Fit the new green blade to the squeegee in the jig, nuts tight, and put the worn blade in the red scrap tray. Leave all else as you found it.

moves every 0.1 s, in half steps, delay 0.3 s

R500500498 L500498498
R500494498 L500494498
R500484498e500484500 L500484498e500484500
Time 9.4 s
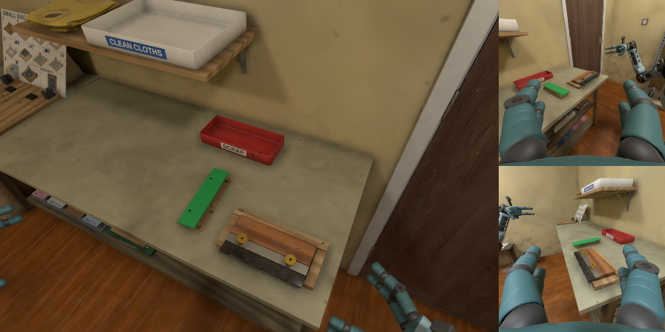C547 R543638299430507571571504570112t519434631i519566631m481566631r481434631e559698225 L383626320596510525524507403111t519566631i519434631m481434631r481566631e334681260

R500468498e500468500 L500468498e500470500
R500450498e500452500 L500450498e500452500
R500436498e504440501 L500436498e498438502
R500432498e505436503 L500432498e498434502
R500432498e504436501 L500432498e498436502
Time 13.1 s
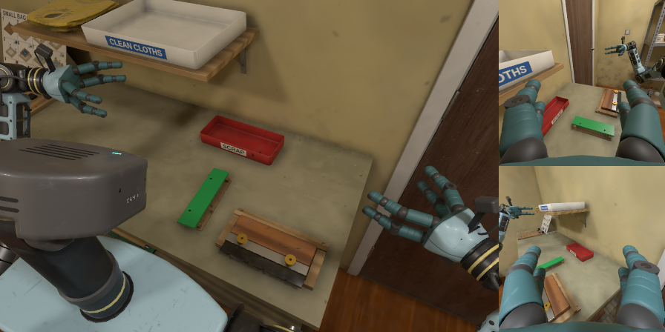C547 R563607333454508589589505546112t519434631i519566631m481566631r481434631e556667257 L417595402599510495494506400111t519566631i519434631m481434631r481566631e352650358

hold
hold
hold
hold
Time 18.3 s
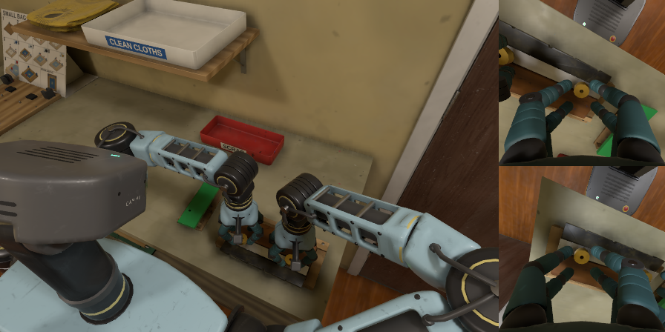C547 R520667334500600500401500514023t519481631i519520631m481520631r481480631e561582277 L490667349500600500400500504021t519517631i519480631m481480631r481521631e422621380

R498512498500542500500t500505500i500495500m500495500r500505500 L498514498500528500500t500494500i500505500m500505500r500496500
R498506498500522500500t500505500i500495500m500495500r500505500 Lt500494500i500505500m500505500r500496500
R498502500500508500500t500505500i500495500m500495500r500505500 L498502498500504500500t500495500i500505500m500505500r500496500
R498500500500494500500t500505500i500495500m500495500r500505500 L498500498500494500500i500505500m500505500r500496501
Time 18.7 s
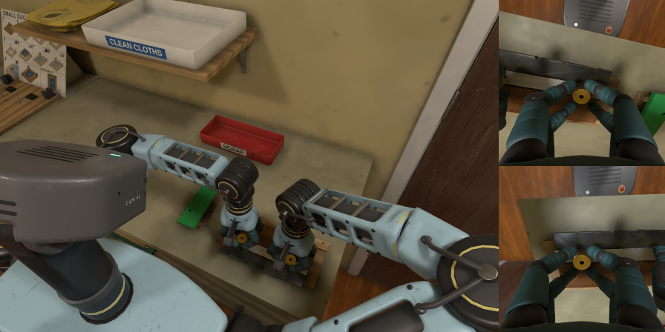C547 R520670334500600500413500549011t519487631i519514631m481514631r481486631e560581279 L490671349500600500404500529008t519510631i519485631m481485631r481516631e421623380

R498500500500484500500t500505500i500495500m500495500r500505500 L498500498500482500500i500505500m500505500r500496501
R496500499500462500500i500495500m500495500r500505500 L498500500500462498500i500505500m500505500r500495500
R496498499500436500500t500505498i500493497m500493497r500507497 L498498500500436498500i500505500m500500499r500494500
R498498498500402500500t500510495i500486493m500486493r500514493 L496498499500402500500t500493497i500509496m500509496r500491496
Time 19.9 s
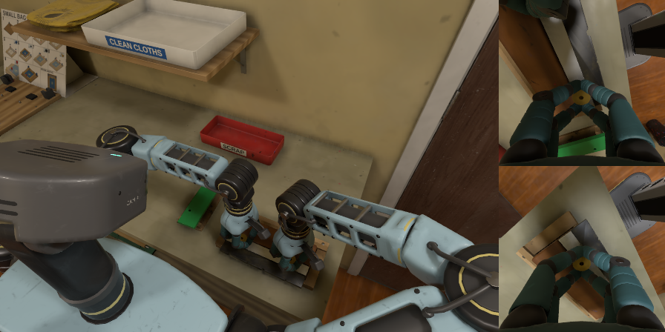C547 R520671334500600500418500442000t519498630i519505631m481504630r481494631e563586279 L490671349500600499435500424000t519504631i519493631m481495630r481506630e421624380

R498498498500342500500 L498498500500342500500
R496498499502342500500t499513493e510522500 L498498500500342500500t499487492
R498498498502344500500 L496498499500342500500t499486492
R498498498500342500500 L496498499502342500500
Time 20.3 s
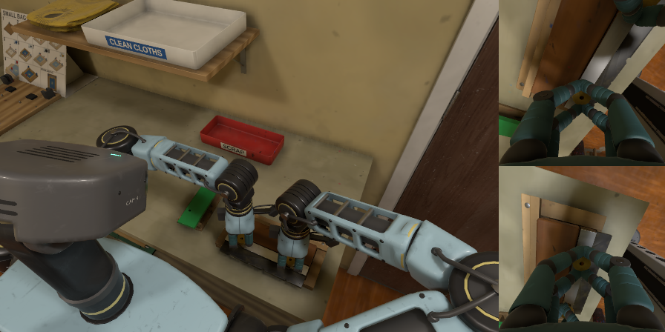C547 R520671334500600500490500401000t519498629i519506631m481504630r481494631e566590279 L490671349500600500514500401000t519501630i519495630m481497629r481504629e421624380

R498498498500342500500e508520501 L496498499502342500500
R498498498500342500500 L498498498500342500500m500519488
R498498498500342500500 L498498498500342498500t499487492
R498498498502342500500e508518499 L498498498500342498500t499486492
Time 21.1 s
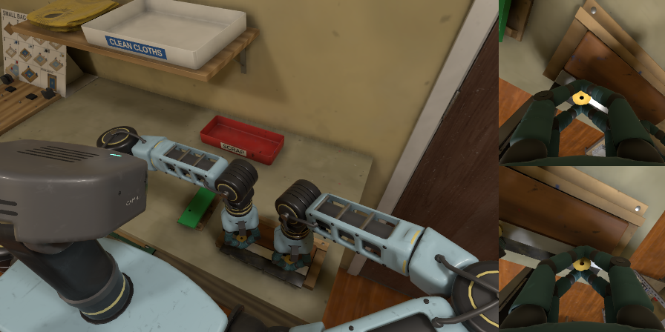C547 R520671334500600500600500503000t519499629i519506631m481504630r481494631e568596279 L490671349500600500596500527000t519501630i519495630m481497629r481504629e421624380

R498498498500342500500 L496498501500342500500t499487492e498512500
R498498498500342500500i500476485e498496500 L496498499500342500500t499486492
R498498500500342500500 L498498498500342500500
R498498500500342500500i500475485 L498498498500342500500t499487492
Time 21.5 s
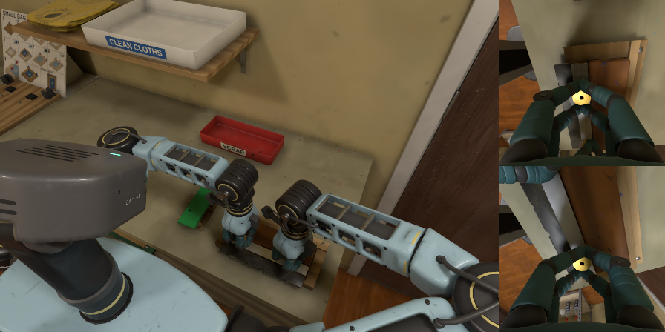C547 R520671334500600500564500577000t519500629i519507632m481504630r481494631e568596279 L490671349500600500543500590000t519501630i519495630m481497629r481504629e421624380

R498498500500350500500 L498498498500350498500
R498498500500390500500 L498498498500390498500
R498498500500436500500 L498498498500436498500r500482490
R498498498500472500500
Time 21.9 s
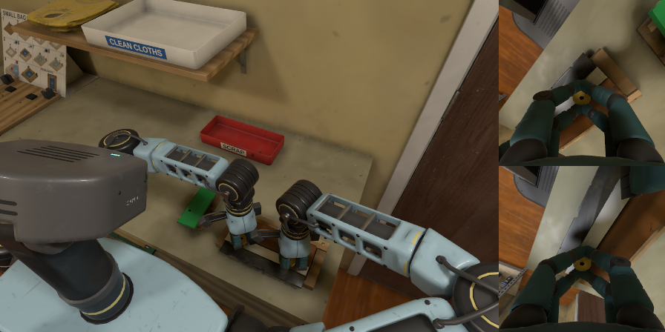C547 R520671334500600500484500599000t519500629i519507632m481504630r481494631e568596279 L490671349499600500461500592000t519502630i519495630m481497629r481504629e422626380

Lt500491496i500515492m500513493r500489494
Rt500507497i500482490m500485492r500517491 Lt500490496
Lt499491496
L498498498500502500500m500512493r500489494
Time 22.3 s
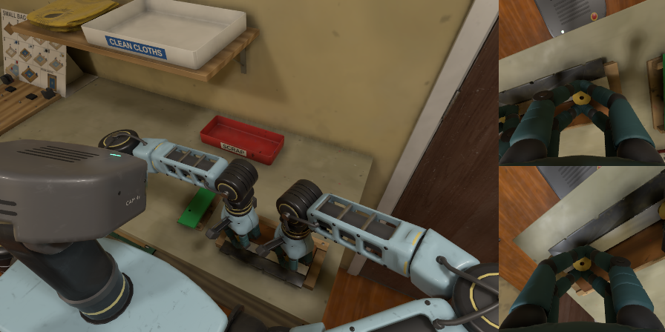C547 R520671334499600500449500586000t519500629i519507632m481504630r481494631e569596279 L490671349500600500430500571000t519502630i519495630m481497629r481504629e421626380

R498498498500510500500t499502498i500487493m500491495r500511494 L498498498500510500500t499497497i500509495m500507496r500494497
R498498498500526500500t499493501i500498497m500501499r500500498e500504502 L498498498500526500500t499506500i500498499m500496500r500503500
R498498498500566500500t499487502i500506500m500509501r500493500 L498498498500566500500t500512501i500491501m500489502r500510502
R498498498500608498500t500487502i500509500m500509500r500492500 L496496501500608500500t500513501i500489501m500487502r500511502
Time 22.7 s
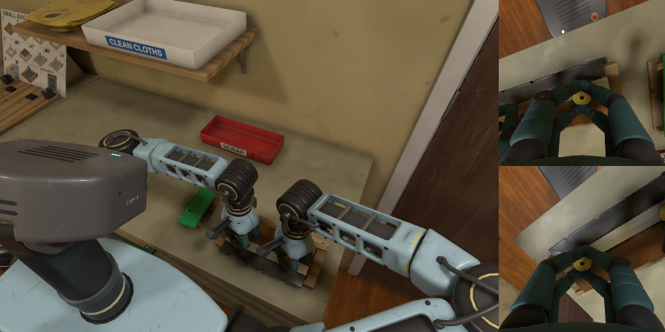C547 R520671334499600500449500586000t519500629i519507632m481505630r481494631e569596279 L490671349500600500430500571000t519502630i519495630m481498629r481504629e421626380

R498498498500640498500t500489502i500509501m500509501e494488503 L496498501500640500500t500511501i500490501m500488502r500510502
R496500501500656498500t500496500i500505500m500505500 L496498501500654500500t500504501i500495501m500492501r500505501
R498500500500662500500i500501500m500502500 L498500500502660500500t500500501i500499500m500498500r500501500
R498500500500662500500t500501500e494484501 L498500498502662500500i500501500m500501500
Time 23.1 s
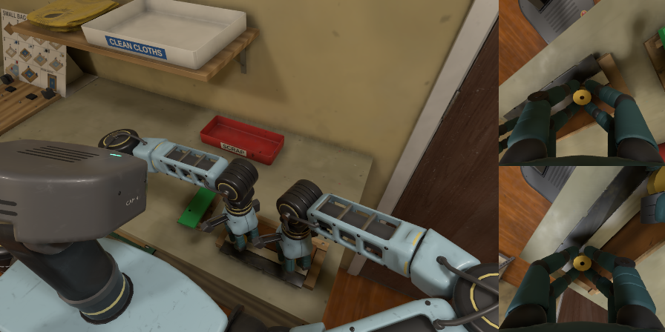C547 R520671334500600500483500599009t519487631i519512631m481512631r481488631e568596279 L490671349500600500460500592009t519513630i519488631m481488631r481513631e421626380

R498498498500664500500 L498500498502664500500r500499500
R498498498500664500500 L498498498502664500500
R498498498500664500500e490482502 L498498498500664500500
R498498498500664498500 L498498498500664500500
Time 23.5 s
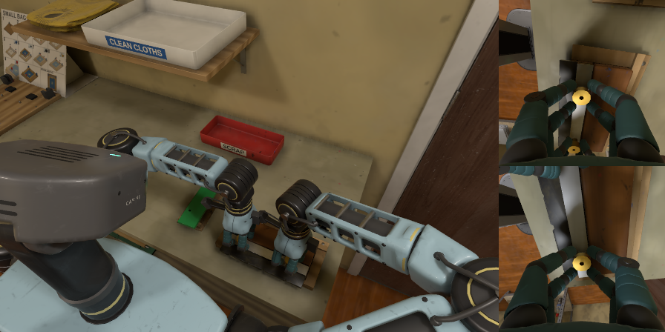C547 R520671334500600500564500577014t518485631i519515631m481515631r481485631e567593279 L490671349500600500544500590014t519515632i519485631m481484631r481515631e421625380

R498498498500664498500 L498500498500664502500
R498498498500664498500e486478504 L498500498502664500500
R498498500500664498500 L498500498502664500500
R498500500500664500500 L498498500500664500500
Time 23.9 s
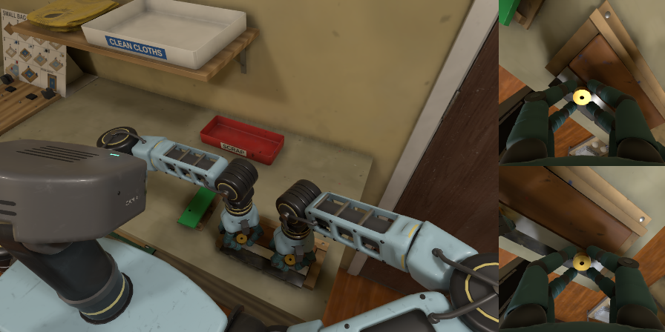C547 R520671334500600500600500499013t518485631i519514631m481515631r481485631e566590279 L490671349500600500597500523013t519515632i519485631m481485631r481515631e421625380

R498498500500664500500 L498498500500666500500
R498498498500664500500e480470503 L498498500500666500500
R498498498500664498500e485480504 L498498498500664500500
R498498498500664498500e492490503 L498498498500664500500
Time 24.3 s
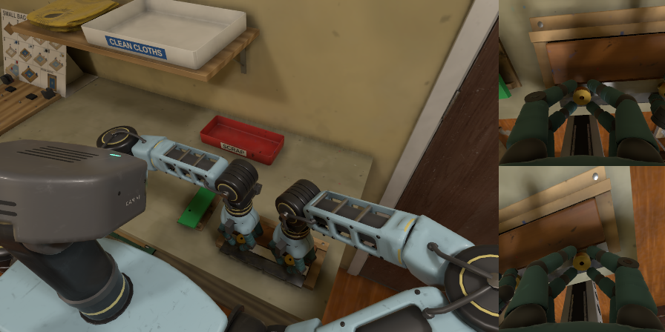C547 R520671334500600500562500422013t518485631i519514631m481515631r481485631e563586279 L490671349500600500580500439013t519515632i519486631m481485631r481515631e421624380

R498500498500664498500e493492505 L498500498500664500500
R498500498500664500500e498500502 L498500500500664500500
R498500498500664500500e496496503 L498500500500664500500
R498498500500664500500e502504502 L498498500500664500500
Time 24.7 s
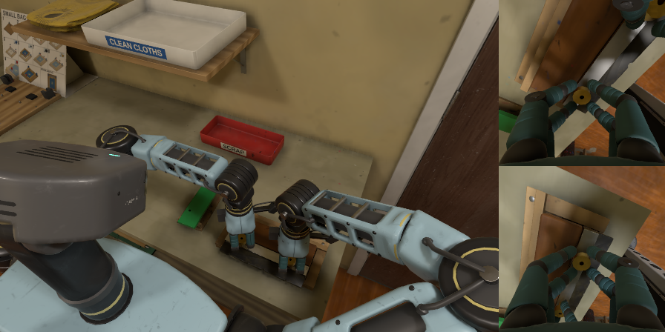C547 R520671334500600500479500402013t518485631i519514631m481515631r481485631e561583279 L490671349500600500503500400013t519515632i519486631m481485631r481515631e421624380

R498498500500664500500e496496503 L498498498500664500500
R498498500500664500500 L498498498500664500500
R498498498500664500500e479474505 L498500498500664500500
R498498498500656500500 L498500498500656500500
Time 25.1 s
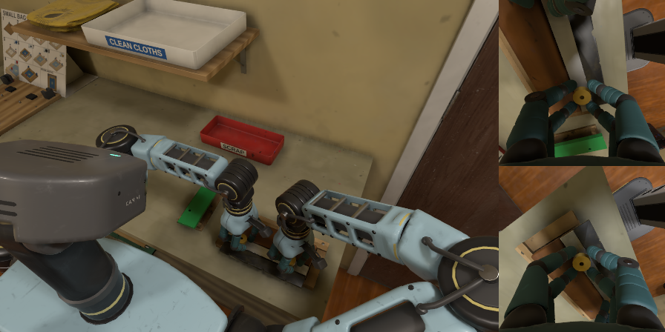C547 R520671334500600500411500454013t518485631i519514631m481515631r481485631e561582279 L490671349500600500424500435013t519515632i519486631m481485631r481515631e421623380

R498498498500616500500 L498500500500614500500
L498500500500568500500
hold
L498498498
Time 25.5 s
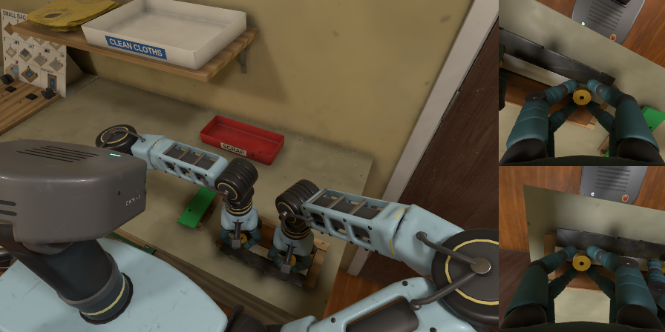C547 R520671334500600500408500538013t518485631i519514631m481515631r481485631e558579280 L490671349500600499401500515013t519515632i519486631m481485631r481515631e421623380

hold
hold
R498500498500498500500t500506500i500496500m500496500r500504500 L498498498500498500500t500494499i500504500m500505500r500495500
R498500498500496500500 L498500498500494500500
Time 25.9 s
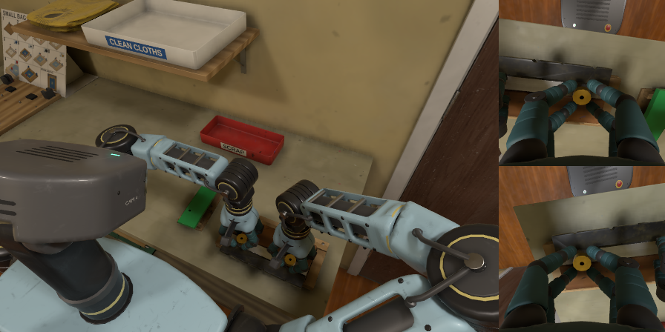C547 R520671334500600500417500556013t518485631i519514631m481515631r481485631e556577280 L490671349500600499406500534013t519515632i519486631m481485631r481515631e421623380

R498500498500490500500t500506499i500496500m500496500r500504500 L498500500500490500500t500494500i500504500m500505500r500495500
R498498500500482500500t500506499i500495500m500496500r500504500 L498500500500482500500t500496500i500504500m500505500r500495500
R498498500500462500500t500505500m500496500r500504500 L498500500500462500500t500496500i500504500m500505500r500495500
R498498500500436500500i500495500m500496500r500504500e514520502 L498498498500436500500t500496500i500504500m500505500r500495500
R498500498500402500500i500495500m500496500r500504500 L498498498500402500500t500499500i500501500m500502500r500499500
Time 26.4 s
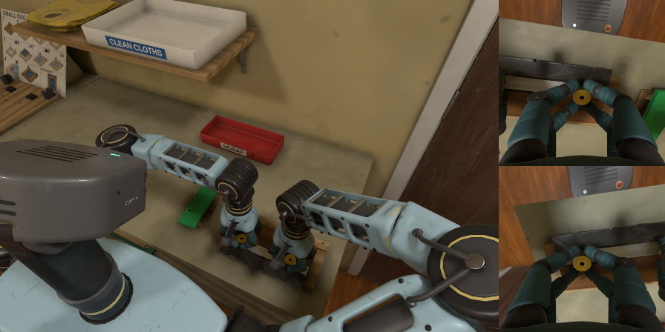C547 R520671334500600500416500554004t518491631i519511631m481512631r481489631e557577280 L490671349500600499405500532004t519509631i519489631m481489631r481510631e421623380

R498500498500376500500m500496500r500504500 L498498498500374500500t500495497i500509496m500510495r500491495
R498500498500356500500t500507497i500490496m500492497r500508497e524534500 L498500498500356500500t500487493i500519490m500520489r500481489
R498498498500348500500t500513494i500482490m500484492r500517491 L498500498502348500500t500483491i500524486m500525485r500476485
R498498498502344500500t500517491i500476485m500479487r500523486 L498498498502344500500i500522487r500477487
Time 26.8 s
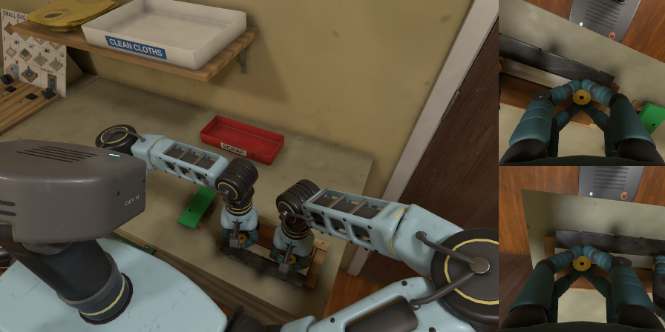C547 R520671334499600500404500527000t519495632i519508632m481507631r481492631e558579280 L490671349500600499400500504000t519506632i519492631m481492632r481507632e421623380

R498498498502344500500t500516491e520532501 L498498498500342498500
R498498498502342500500t500516491i500476485m500479487r500523486 L498498500500342498500t499485492
R498498498500342500500 L498498500500342498500
R498498498500342500500e514526502 L498498500500342500500e500508500
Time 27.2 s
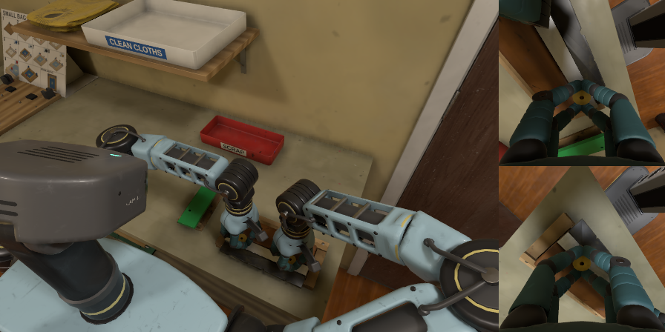C547 R520671334500600499413499451000t519496631i519507632m481505630r481494631e562584279 L490671349500600500427500432000t519505630i519494630m481494631r481505630e421623380

R498498498500342500500 L498498498500342500500m500522487
R498498498502342500500 L498498498500342500500
R498498498502342500500e510524500 L498498498500342500500
R498498498502342500500 L498498498500342500500
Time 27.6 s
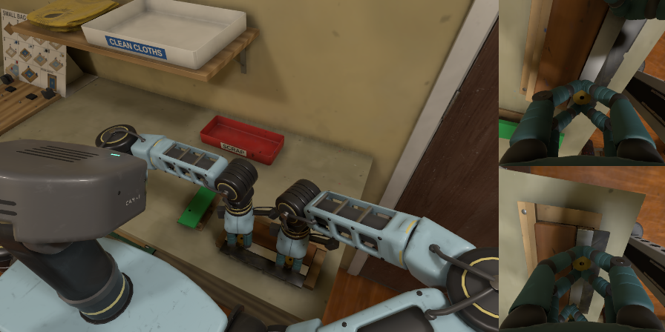C547 R520671334500600499479499402000t519497631i519507631m481504630r481494631e565588279 L490671349500600500503500400000t519505630i519494630m481496630r481503630e421623380

R498498498500344500500r500523487 L498498498500342500500
R498498498500342500500e510520500 L496498499500342500500
R498498498500342500500 L496498501502342500500
R498498498500342500500 L496498501502342500500
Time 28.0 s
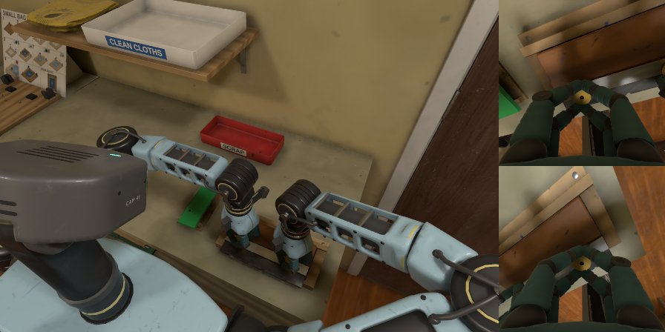C547 R520671334500600500560500420000t519497631i519507631m481504630r481494631e567592279 L490671349500600500577500437000t519504630i519494630m481495631r481502630e421624380

R498498498500342500500e508518499 L498498498500342500500
R498498498500342500500 L498498498500342498500
R498498498500342500500e502506500 L498498498500342498500
R498498498500342500500 L496498499500342500500
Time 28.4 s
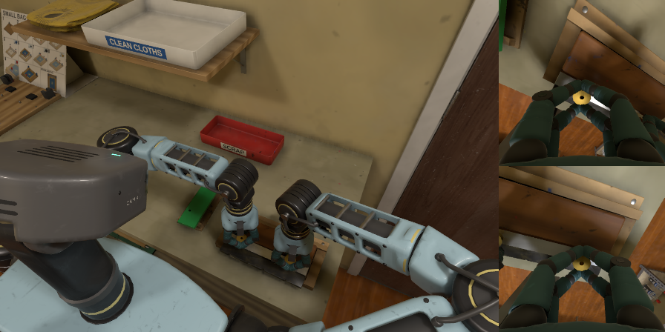C547 R520671334500600500600500492000t519497631i519507631m481504630r481494631e568594279 L490671349500600500599500517000t519505630i519494630m481495631r481502629e421624380

R498498498500342500500 L496498499500344500500
R498498498500342500500 L498498498500344500500
R498498500500344500500 L498498500500342500500
R498498498500344500500 L498498498500342500500
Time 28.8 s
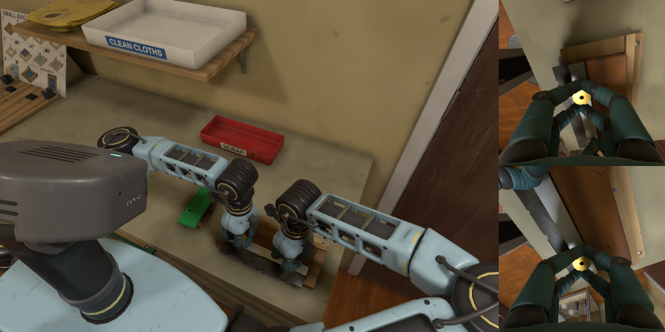C547 R520671334500600500571500570000t519497631i519507631m481504630r481494631e568596279 L490671349500600500552500585000t519504630i519494630m481495631r481502629e421625380

R498498498500350500500e506514501 L498498498500350498500
R498498498500390500500 L498498498500390498500
R498498498500434500500 L498498498500434498500
hold
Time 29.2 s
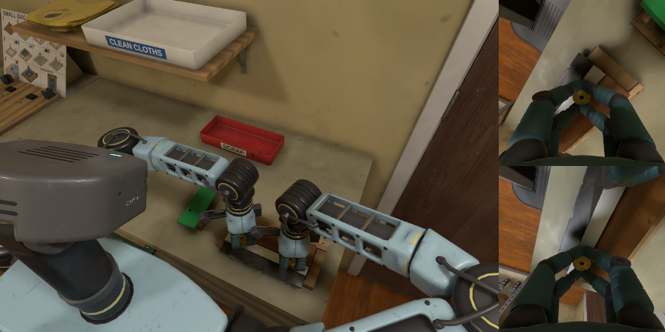C547 R520671334500600500495500600000t519497631i519507631m481504630r481494631e569597279 L490671349499600500471500596000t519504630i519494630m481495631r481502629e422625380

L498498498500490500500t500490495i500515492m500517491r500487493
hold
hold
R498498498500510500500i500476486m500480488r500522487 L498498498500510500500m500516491r500487493
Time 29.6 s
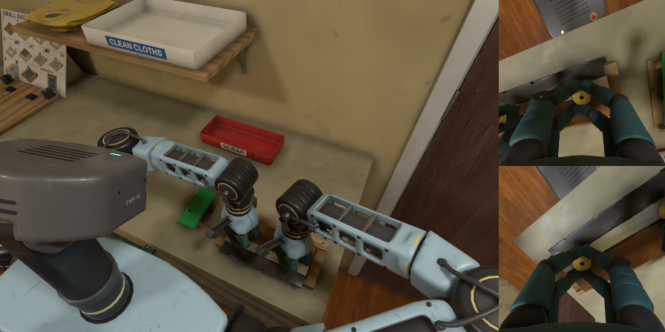C547 R520671334500600500449500586000t519497631i519507631m481504630r481494631e569598279 L490671349500600500430500571000t519504630i519494630m481495631r481502629e421625380

R498498498500526500500t500509494i500483490m500487492r500516491 L498498498500526500500t499494497i500510495m500511494r500493496
R498498498500568500500t500498498i500496496m500500498r500502497 L498498498500568500500t499503500i500500499m500499498r500504500
R498498498500608500500t500490500i500506499m500509501r500493500 L498498498500608500500t499509501i500493501m500491501r500512502
R498498498500640500500t499490501i500508500m500509501r500491501e496490501 L496498499500640500500t500509501i500492501m500488502r500512502
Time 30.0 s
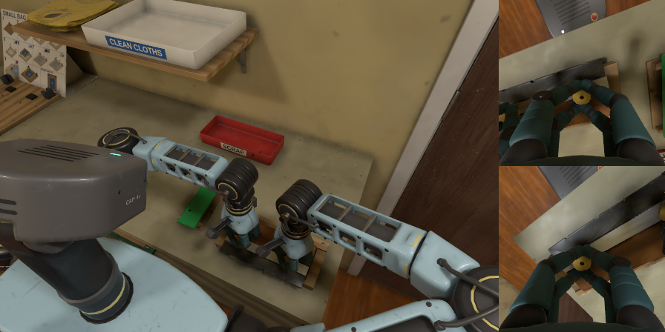C547 R520671334500600500449500586000t519497631i519507631m481504630r481494631e569598279 L490671349500600500430500571000t519505630i519494630m481495631r481502630e421625380

R498498500500656500500 L496500501500656500500t500507501m500490502r500511501
R498500500500662500500i500506501r500496501 L498500500500662500500m500495500r500505500
R498498500500664500500t500499500i500502500e494486501 L498500500500664500500t500501500m500499500r500501500
R498498498500664500500 L498500498502664500500
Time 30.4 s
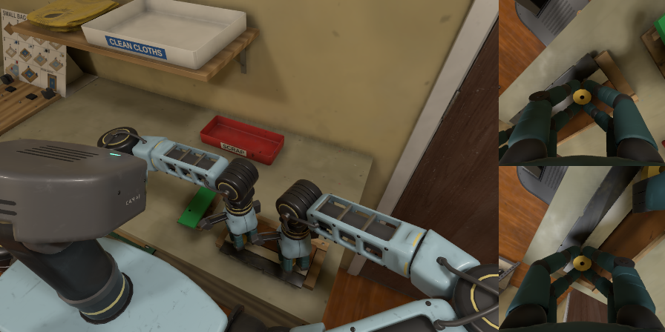C547 R520671334500600500493500600006t519489630i519510630m481511630r481489630e569597279 L490671349500600500470500595007t519512631i519489631m481490631r481511631e421625380

R496498499500664500500 L498498498502664500500
R498498498500664500500e490486504 L498498498502664500500
R498498498500664500500 L498498498500664500500
R498498500500664500500 L498500498500664500500
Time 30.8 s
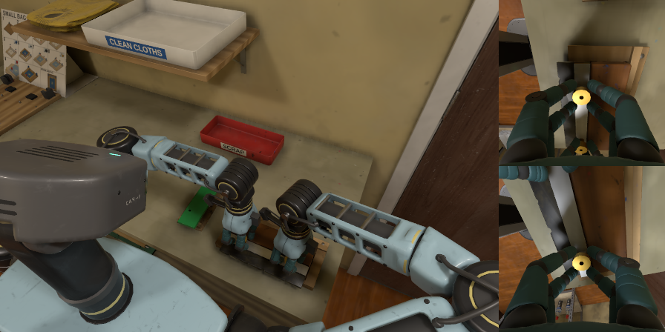C547 R520671334500600500572500569013t518485631i519515631m481515631r481486631e568594279 L490671349500600500554500584013t519515631i519485631m481485631r481515631e421624380

R498500498500664498500i500500501e488478504 L498500500500664500500
R498500498500664498500 L498498500500664500500
R498500498500664498500 L498498500500664500500
R498498500500664500500e486476504 L498498498500664500500
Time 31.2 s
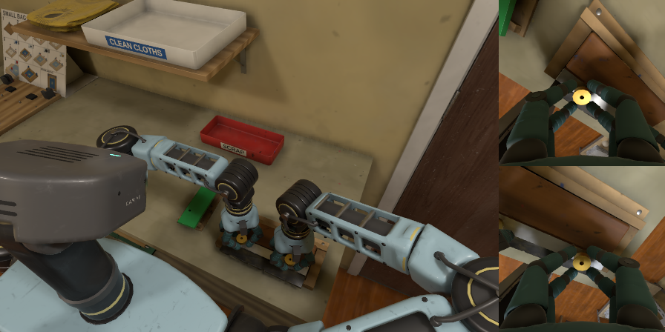C547 R520671334500600500599501488013t518485631i519515631m481515631r481486631e566592279 L490671349500600500599500512013t519515631i519485631m481486631r481515631e421624380

R498498500500664500500 L498500498500664500500
R498498498500664500500 L498500498500664500500
R498498498500664500500e481472505 L498500498500664500500
R498498498500664500500 L496498501500664500500
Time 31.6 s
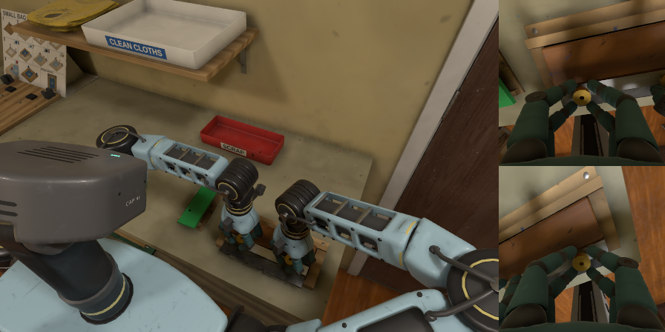C547 R520671334500600500553500415013t518485631i519515631m481515631r481486631e564588279 L490671349500600500572500431013t519515631i519485631m481486631r481515631e421623380

R498498498500664500500e488486504 L496498501500664500500
R498498500500664500500e490490504 L498498500500664500500
R498498500500664500500e501504504 L498500498500664500500
R498500500500664500500e498498502 L498500498500664500500
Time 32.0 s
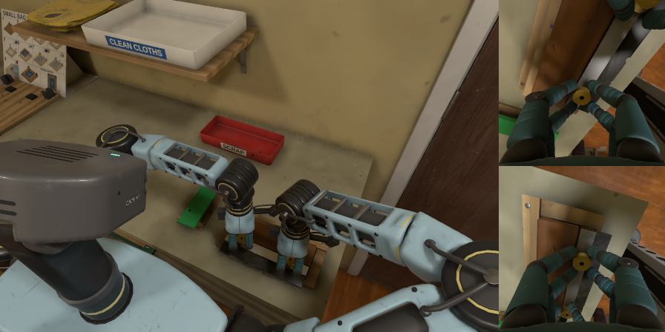C547 R520671334500600500468500405013t518485631i519515631m481515631r481486631e562583279 L490671349500600500492500400013t519515631i519485631m481486631r481515631e421623380

R498500498498664500500 L498500498500664500500
R498500498498664500500e481476505 L498498498500664500500
R498498498500656500500 L498498498500656500500
R498498498500614500500 L498498500500614500500
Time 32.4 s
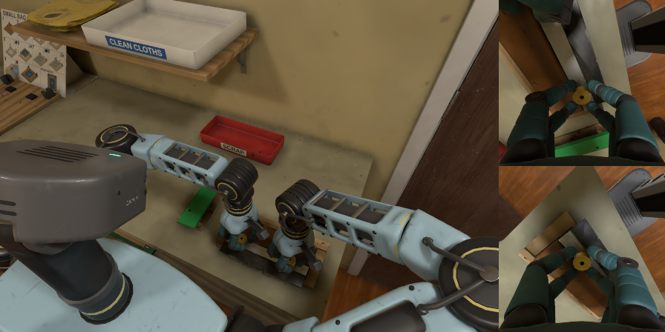C547 R520671334500600500406500465013t518485631i519515631m481515631r481486631e561582279 L490671349500600500418500443013t519515631i519485631m481486631r481515631e421623380

R498498498500568500500 L498500500500568500500
hold
hold
hold
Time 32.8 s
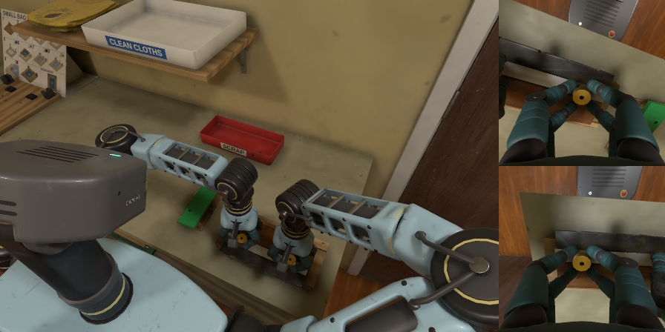C547 R520671334500600500411500545013t518485631i519515631m481515631r481486631e557578280 L490671349500600500402500522013t519515631i519485631m481486631r481515631e421623380

L498498498
Rt500505500i500494500m500495500r500505500 Lt500494500i500506500m500505500r500494500
R498498498500498500500 L498498498500498500500
R498498498500494500500t500505500i500494500r500505500 L498498498500494500500t500494500i500506500m500505500r500494500
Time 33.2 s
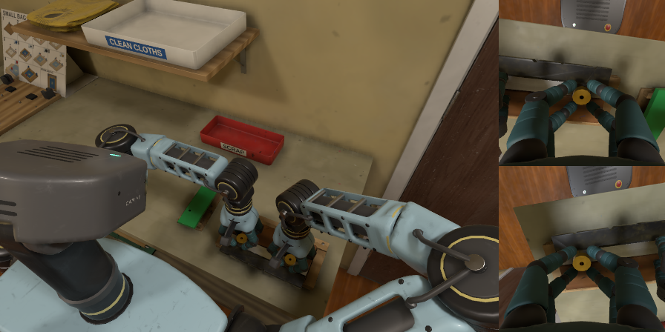C547 R520671334499600500417500556013t518485631i519515631m481515631r481486631e557577280 L490671349500600500406500534013t519515631i519485631m481486631r481515631e421623380

R498500500500490500500t500505500i500494500m500495500r500505500 L498500498500490500500t500494500i500506500m500506500r500494500
R498500500500482500500t500505500i500494500m500495500r500505500 L498500498500482500500t500495500i500506500m500505500r500494500
R498500500500462500500t500505500m500495500r500505500 L498500498500462500500t500497498i500505498m500504498r500496498
R498498498500436500500t500503499i500495498m500496499r500505498e516520499 L498500500500436500500t500494496i500510495m500509495r500491495
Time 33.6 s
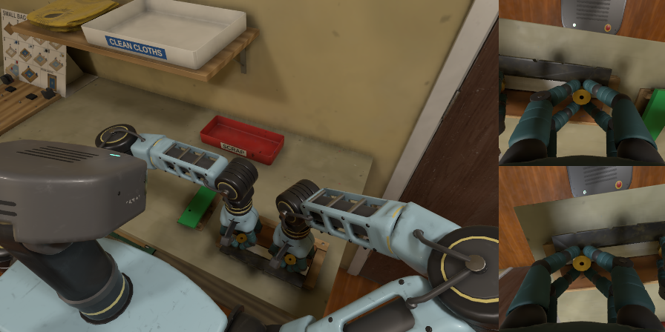C547 R520671334499600500416500555002t518491631i519509632m481510631r481490631e557577279 L490671349500600500406500533001t519509631i519491631m481490631r481509631e421623380

R498498498502402500500t500508496i500487493m500489495r500512494 L498500500500402500500t500487494i500518490m500518491r500482491
R498498498502374500500t500512494i500481489m500483491r500518490 L498498498500374500500i500518490m500518491r500482491
R498498498502356500500t500513494i500479489m500482490r500520490e524534500 L498498498500356498500t500488495i500518491m500518491r500483491
R498498498500348498500t500514493i500478487m500480489r500521488 L498498498500348498500t499487493i500520489m500520489r500482489
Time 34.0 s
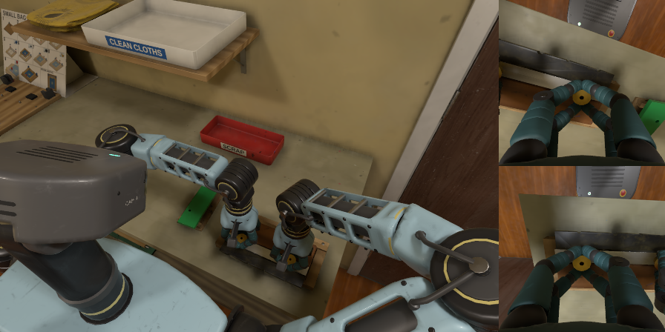C547 R520671334499600499406500534000t518494631i519507632m481507631r481493632e558578280 L490671349500600499401500511000t519505630i519496630m481493631r481505631e421623380

R498498498500344498500t500515492i500476485m500478487r500523486 L498498498500344498500t499485492i500522487m500522487r500480488e500506500
R498498498500344500500i500475485r500524486 L498498498500342500500
R498498498500342500500t500515492m500478487 L498498498500342500500
R498498498500342500500e518528501 L498498500500342500500
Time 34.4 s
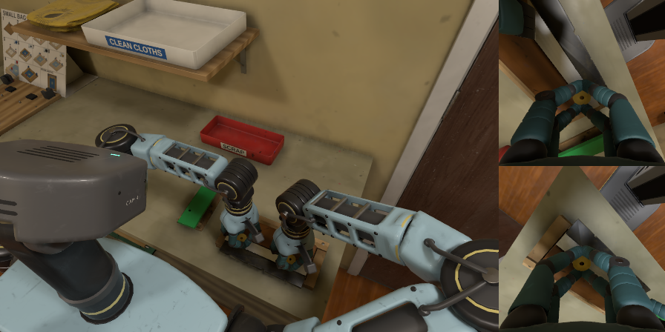C547 R520671334500600500408500461000t519495631i519506632m481505631r481494631e562583279 L490671349500600499420500440000t519504631i519497630m481496630r481502630e421623380

R498498498502342500500 L498498500500342500500
R498498498502342500500 L498498500500342500500
R498498498500342500500 L498498498500342500500
R498498498500342500500i500476486e510522500 L498498498502342500500
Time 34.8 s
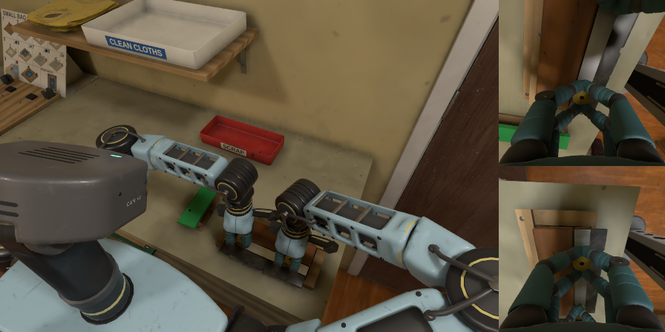C547 R520671334500600499469499405000t519495631i519506631m481505630r481494631e564588279 L490671349500600500493500400000t519504631i519497630m481496630r481502630e421623380

R498498500500342500500 L498498498502342500500
R498498498500344500500i500476485 L498498498500342500500
R498498498502342500500e510522500 L498498498500342498500e500510502
R498498498500342500500i500475485 L498498498500342498500
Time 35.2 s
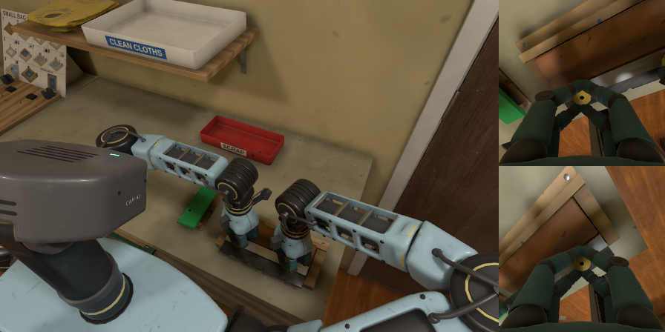C547 R520671334500600500551500414000t519497630i519505631m481505630r481494631e566591279 L490671349500600500570500429000t519504631i519497630m481496630r481502630e421623380

R498498498500342500500i500475485 L498498498500342500500
R498498498500342500500e508520501 L498498498500342500500r500479487
R498498498500342500500 L498498498500344500500
R498498498500342500500e500502500 L498498498500344500500
